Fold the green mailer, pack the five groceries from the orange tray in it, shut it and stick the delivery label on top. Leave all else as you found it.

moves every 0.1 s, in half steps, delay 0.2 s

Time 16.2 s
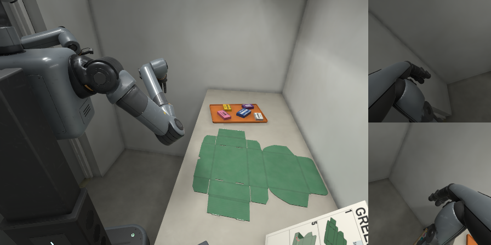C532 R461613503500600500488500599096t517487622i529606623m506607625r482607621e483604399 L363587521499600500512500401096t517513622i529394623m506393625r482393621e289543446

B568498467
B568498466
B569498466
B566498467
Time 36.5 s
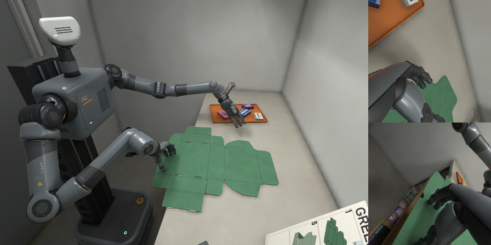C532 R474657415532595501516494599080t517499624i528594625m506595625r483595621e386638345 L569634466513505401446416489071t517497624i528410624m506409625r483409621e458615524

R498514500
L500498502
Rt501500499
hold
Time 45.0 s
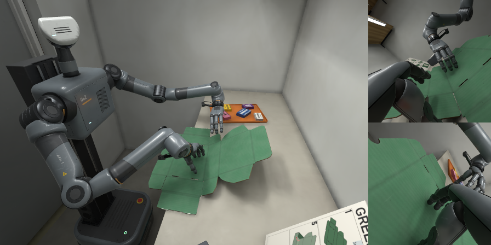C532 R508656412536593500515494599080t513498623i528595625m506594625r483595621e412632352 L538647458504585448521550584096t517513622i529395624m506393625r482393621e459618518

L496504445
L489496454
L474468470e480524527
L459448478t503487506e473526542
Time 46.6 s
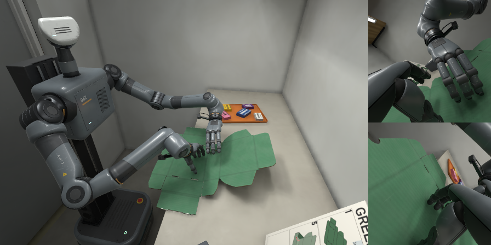C532 R508656411536593500516494599080t513498623i528595625m506594625r483595621e412632352 L528643419504586448521550584096t518509623i529395624m506393625r482393621e458623505

L491468570
L509486576
L525508577
L529520565
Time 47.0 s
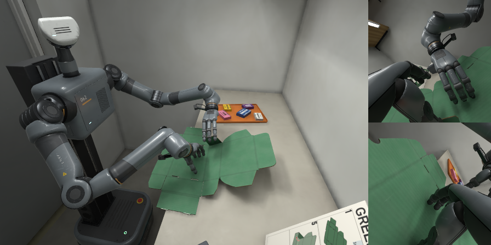C532 R508656411536593500516494599080t513498623i528594625m506594625r483595621e412632352 L525636432505586448521550584096t517513622i529395624m506393625r482393621e455624514

L519514533
L511506508
hold
hold
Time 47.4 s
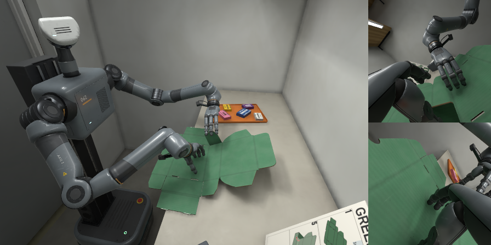C532 R508656412536593500515494599081t513498623i528594625m506594625r483595621e412632352 L528637444504585448521550584096t517513622i529395624m506393625r482393621e455623519

hold
L473500534488502498500t500498501i500502501m500501500r500502500e468520540
L439494572476506496500t500492502i499507501m500507500r501508500
R501534496 L426492590472506496500t500489502i499510501m500512500r501512500
L426492586470506495500t500490502i500506501m500504500r501506500
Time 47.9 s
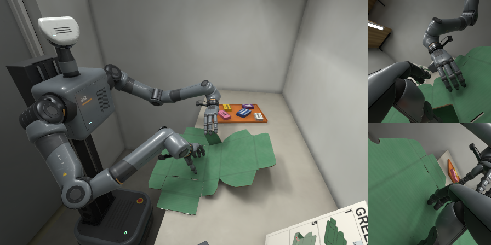C532 R508656411536593500516494599080t513498623i528595625m506594625r483595621e412632352 L526637446504584445522553582096t517512622i529395624m506393625r482393621e452625522

L424496573474506498500t499498500i500500499m500500499
L421498555478502501500t499499500i500501500m500503500r500502500
L415506526483496507500t500490501i500506501m500505500
L409514498488492514500t500501499i500502500m500502500
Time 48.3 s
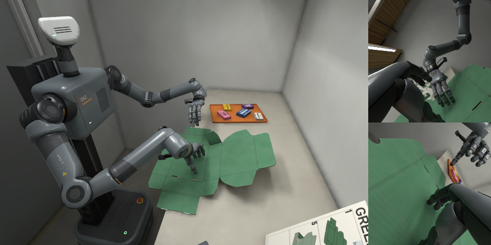C532 R508656412536593500516494599081t513498623i528594625m506594625r483595621e412632352 L508634464505570429528567569083t517502624i528404625m506401625r483402621e434635535

L407520474491488519500t500497500i500502500m500501500
L405524457495486521500t500488500i500507500m500505500
L404526451495484521500t500502499i500498499m500501500e388512507
L408528452495482521500t500505499
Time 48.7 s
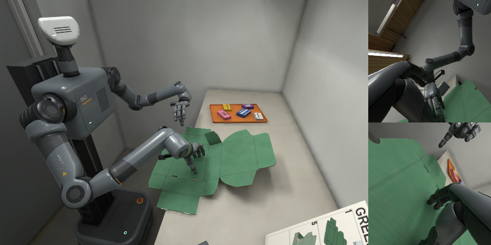C532 R508656412536593500516494599081t513498623i528594625m506594625r483595621e412632352 L487635465505563423517576563077t517499624i528407625m506404625r483405621e411642539

L433548449491474517500
L463568448491464509500i500498500
L492572448490460502500
L517562454492460499500
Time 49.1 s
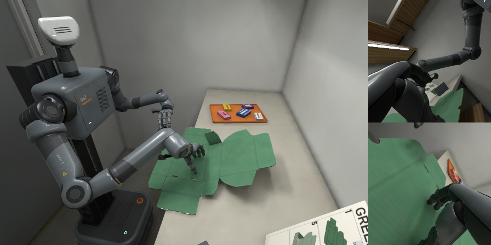C532 R508656412536593500516494599080t513498623i528594625m506594625r483595621e412632352 L468642454508561421496580561078t517500624i528406624m506405625r483405621e386644539

L540540464496464499500
L553512474498472500500
L541478486500488500500
L521450495498504500500
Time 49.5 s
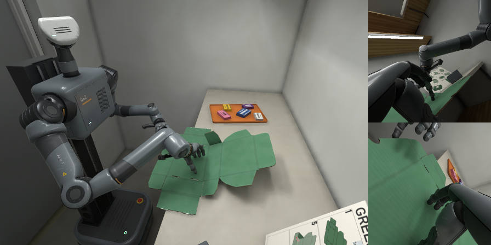C532 R508656411536593500516494599080t513498623i528594625m506594625r483595621e412632352 L470654445531556423479583552079t517501623i528405625m506405625r483405621e372647528

L525438496496512497500
L535440493496514497500t497495501
L550450491496514497500
L560462489494514497500t496493501
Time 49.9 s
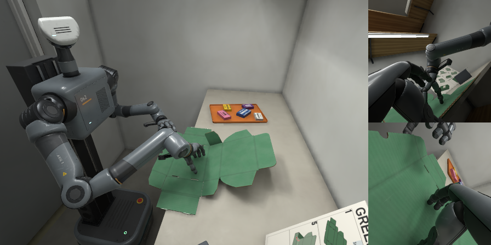C532 R509656411536593500516494598080t513498623i528594625m506594625r483595621e412632352 L475645443533554422478584549084t519506623i528405625m506405625r483405621e377648528

L569480486494514497500t495493501
L575494485496510497500
L575512485498506498500t494494501
L567522486
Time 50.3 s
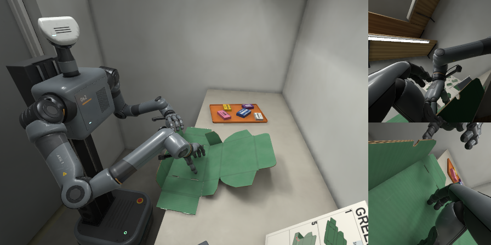C532 R509656411536593500516494598080t513498623i528594625m506594625r483595621e412632352 L485637441526551418484586548081t519503623i528405625m506405625r483405621e394651527

L544518490
L515508496t495497500
L475494506t495500499
L441484515500498498500t495501499
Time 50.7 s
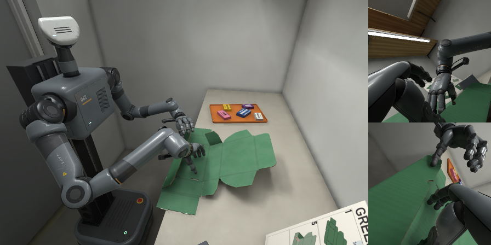C532 R509656411536593500516494598080t513498623i528594625m506594625r483595621e412632352 L497639438523550417486587548076t518498625i528405625m506405625r483405621e405651524

L423498527504494501500t498504499
L426516531506490501500t499504499
L457516520504492501500t502504500
Lt504503500
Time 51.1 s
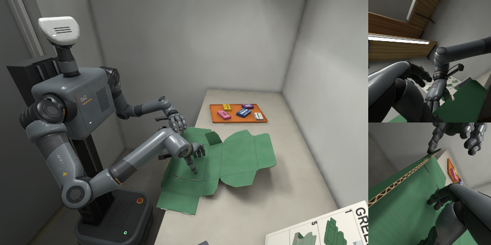C532 R509656411536593500516494598080t513498623i528594625m506594625r483595621e412632352 L485637442526551418485586549076t513498624i528405625m506405625r483405621e393650528

hold
L506504499t502500500
hold
L507508507502506500500
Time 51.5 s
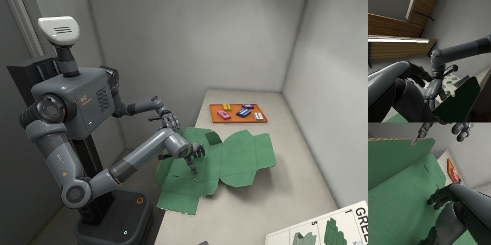C532 R509656411536593500516494598080t513498623i528594625m506594625r483595621e412632352 L479639444529552420483585549080t516502624i528405625m506405625r483405621e384649529

L515524537513524496500
L523538564526540490500
L528542579530548486500
L533534574528544490500
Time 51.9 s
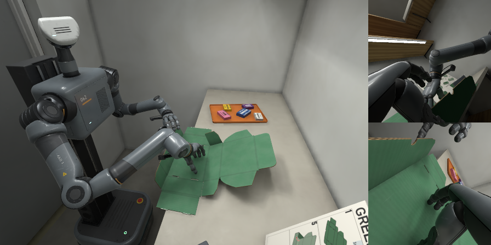C532 R509656411536593500516494598080t513498623i528595625m506594625r483595621e412632352 L480641448524555420488583554080t517501624i528405625m506405625r483405621e388648532

L551504536514528500500
L569478496503514509500
L571472470498506516500
L565474455495504521500
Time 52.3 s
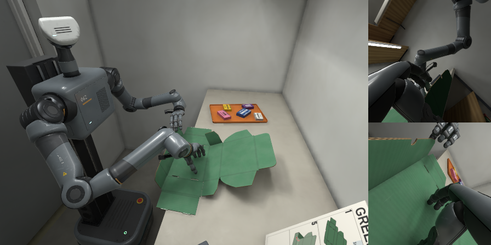C532 R509656411536593500516494598080t513498623i528594625m506594625r483595621e412632352 L486647462505567426511573567080t517501624i528405625m506405625r483405621e407644538

L549478441494504523500
L531486430492504523500
L505498426492504523500
L483510429492504523500
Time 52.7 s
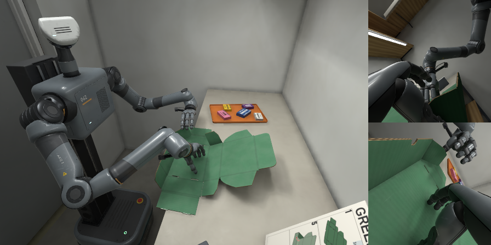C532 R509656411536593500516494598081t513498623i528594625m506594625r483595621e412632352 L498641453492565424504576564081t517503623i528405625m506405625r483405621e425642532

L462522442492502523500
L456526459492502523500t500498500
L473520478
L502504500500500500500e497498506
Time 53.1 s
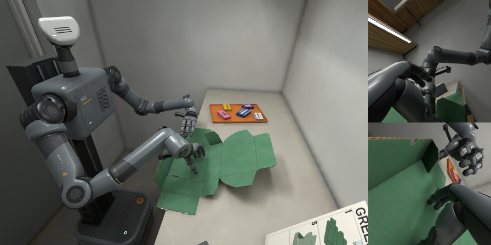C532 R509656411536593500516494598080t513498623i528594625m506594625r483595621e412632352 L494641438479558421492579560081t516503623i528405625m506405625r483405621e426644525

L538488532504498484500e520484517
L559480562508494471500e528476527
L543490589511494467500
L514504593510496471500t500501500
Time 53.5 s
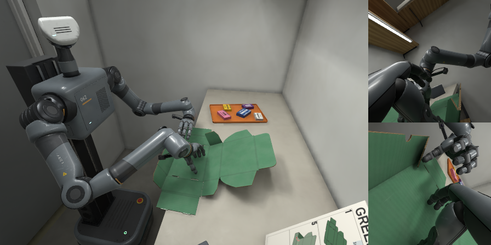C532 R509656411536593500516494598080t513498623i528594625m506594625r483595621e412632352 L493642439479557421491580560079t516500623i528405625m506405625r483405621e425644526

L501506559506498485500
L504504517503498496500
hold
hold
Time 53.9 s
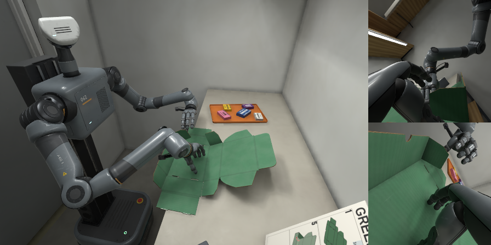C532 R509656411536593500516494598081t513498623i528594625m506594625r483595621e412632352 L498641456494565424505576565080t516501623i528405625m506405625r483405621e424641534

hold
hold
L504502499
hold
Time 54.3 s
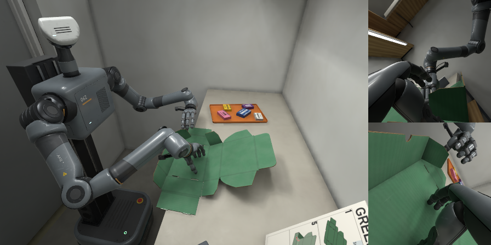C532 R509656411536593500516494598080t513498623i528594625m506594625r483595621e412632352 L498641456494565424505576565080t516502623i528405625m506405625r483405621e423641534

L504502499
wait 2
L507500550492488497500
L507496602485474492500
L505496624483468491500
L508500619483470491500
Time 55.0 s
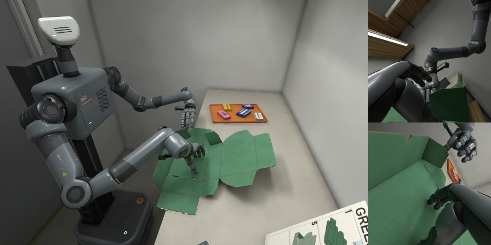C532 R509656411536593500516494598080t513498623i528595625m506594625r483595621e412632352 L498640460498564423504577564080t516501623i528405625m506405625r483405621e421642535

L511520601487474492500
L512544579491482495500
L516568543494490499500e491506491
L515582506e506508487
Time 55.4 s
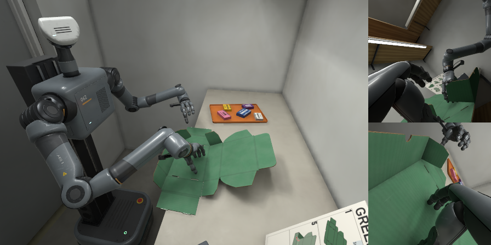C532 R509656411536593500516494598081t513498623i528594625m506594625r483595621e412632352 L500640485520554418496584554080t516501623i528405625m506405625r483405621e406644538

L511558469500500500500e505510481
L504516446e496510483
L503462456504500501500
L502424476506500503500
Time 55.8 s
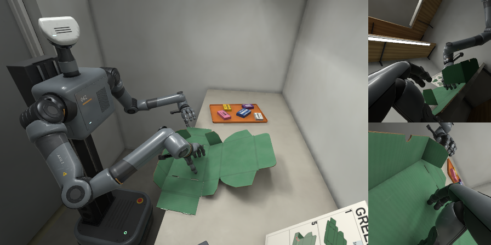C532 R509656412536593500516494599081t513498623i528594625m506594625r483595621e412632352 L502654488524551417495586551080t516502623i528405625m506405625r483405621e406646535

L498410471508508503500
L495418455510516502500
L494432436510518502500
L488446421510518502500t501498501
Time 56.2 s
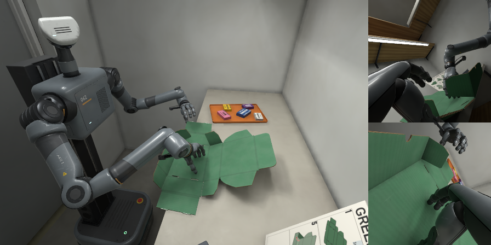C532 R509656411536593500516494599081t513498623i528594625m506594625r483595621e412632352 L501640481521554419495584554081t516502623i528405625m506405625r483405621e406645537

L485462413510514502500e532488503
L486474407510506502500t501497501e526492500
L488482409508502501500e523496495
L488486417508500501500t501497500
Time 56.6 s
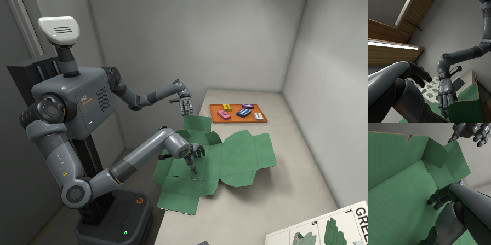C532 R509656411536593500516494599081t513498623i528594625m506594625r483595621e412632352 L497627465511561421502579561082t516503623i528405625m506405625r483405621e414641539

L495492451
L504500488
L514510541494500499500
L524518583490500498500t501498500
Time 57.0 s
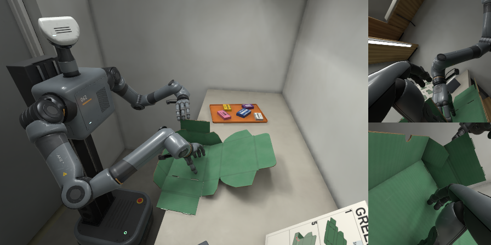C532 R509656411536593500516494599080t513498623i528594625m506594625r483595621e412632352 L493624449510566425502575566080t517502624i528405625m506405625r483405621e419640538

L527514601490498500500
L527508603490496500500
L529506604492492501500t500501500
L528506597492490501500
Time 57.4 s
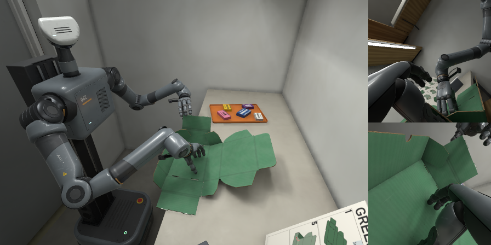C532 R509656411536593500516494599081t513498623i528594625m506594625r483595621e412632352 L497625463511561422503579562078t517500623i528405625m506405625r483405621e415641540

L519506560496492501500t499502500
L509504520
hold
hold
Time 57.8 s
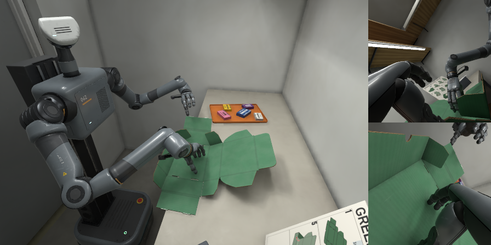C532 R509656412536593500516494599081t513498623i528594625m506594625r483595621e412632352 L501626482516557419499582557079t517501623i528405625m506405625r483405621e412641541

R487488492499500504500m500501500 L516478486526504492500
R474444488499502504500t503498500i500503500m500504500r500503500 L525454471549508485500
R472404486502504500500t502492499i501507500m500509500r499507500 L521452455553508484500e569432541
R467394481504504501500t501489498i501510499m500511500r499510500 L511466441551508483500
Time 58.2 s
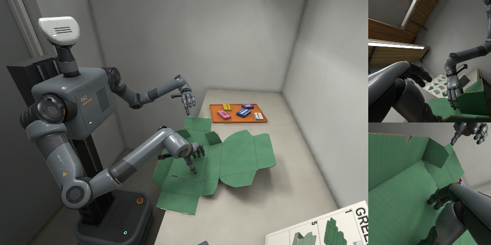C532 R507655411534594499516495599080t515498624i528595625m506594625r483595621e411632351 L502624482517562424501577563080t517502623i528405625m506405625r483405621e415639543

R468410461508502501500i501506499m500509500r499509500 L503490426547506485500
R471426435514500502500t500495499i500504499 L502510409543506486500
R473442413519498505500e468494473 L500526395536506487500
R476450403523496506500 L497534384534506487500
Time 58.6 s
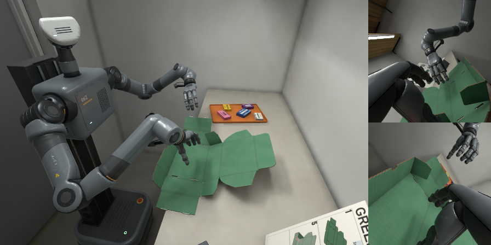C532 R501635406535594501519492598096t517489622i529604624m506606625r482605621e410627345 L506618470521585452514547587080t517502623i528405625m506405625r483405621e430625549

R486464409525496506500 L495536384534506487500
R500482419525496506500 L496540392532506489500
R526512433527496506500 L503554415524504491500
R548538449527494506500 L509570439513502494500
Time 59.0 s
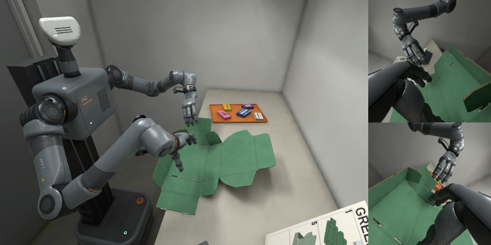C532 R496624387531593518517476596096t517487622i529606623m506607625r482607621e404626340 L506625447528593475521519596080t517502623i528405625m506405625r483405621e445619541

R564558463527494506500 L516582462505500497500
R573570473525496506500 L519590479
R569570482516500504500 L518590487
R563566487506500501500 L514582488500502500500
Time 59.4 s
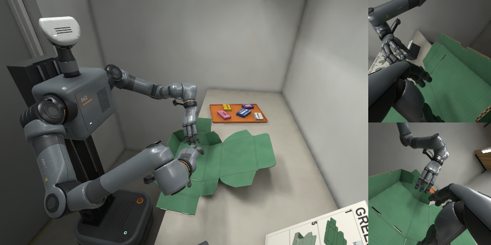C532 R505630375526589539515457589096t517487622i529606623m506607625r482607621e409626343 L508639433532594487523505597080t517502623i528405625m506405625r483405621e452620531

R556564488 L507560491
R552558490 L503540496
R531536495498502500500 L498532500
L498534502
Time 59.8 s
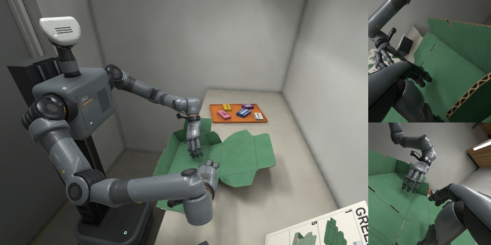C532 R519645373524585547514450585096t517487622i529606624m506607625r482607621e423621350 L511655431532594487524505597080t517502623i528405625m506405625r483405621e450625528

L499534504t502497501
hold
L502534502
R506504499 Lt504496501
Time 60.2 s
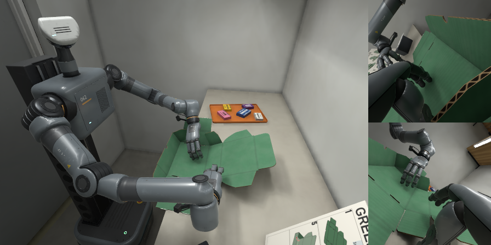C532 R522648372524585546514450585096t517487622i529606624m506607625r482607621e427617353 L511657431534593486523506597082t514504623i528405625m506405625r483405621e449625528

R506504503
R511504522 Lt505495501
R513504545
R516504555 Lt506494501
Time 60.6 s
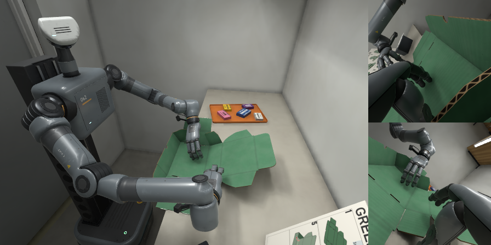C532 R522649372525586546515450585096t517487622i529606624m506607625r482607621e427618353 L511657431534593486523506597082t514504623i528406625m506405625r483405621e449626528

R513500550
R498476542502500500500 Lt506493501
R480452537t502513505 Lt506492501
R478446549t504516507 L499536504t506490502i500497500
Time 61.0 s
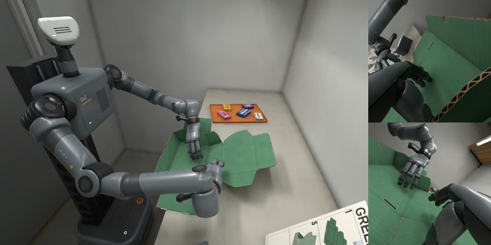C532 R524649381525586545515451586096t515477617i529606624m506607625r482607621e427621355 L511657430534593486524506597082t515505623i528406625m506405625r483405621e449625528

R486454565t504518507 L499536504501500504500t506489502
R502470569t503513505 Lt506489502
R511488573
R522506570 L500536500
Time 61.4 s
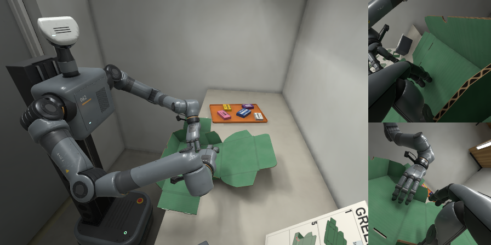C532 R519637391525586545515451586096t517487622i529606624m506607625r482607621e422625354 L511657431534593487523505597082t516504623i528405625m506405625r483405621e449625528

R531522565t501502501 Lt507491501
R539542550t500499500 Lt507490501
R541554535t500498499 L498536498
R528538516t499497499 Li500501500
